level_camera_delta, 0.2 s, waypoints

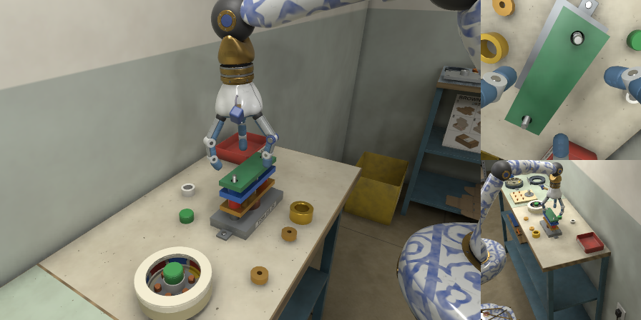R 5 302 581, 6 100 -3, -85 7 52, 91, tips 0 -54 146, 46 27 147, -46 27 146. Base. Camera 431, 0 47 88, 100 0 0

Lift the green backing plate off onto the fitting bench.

R500518501501500500500t500500500i500500500m500500500 B500500500
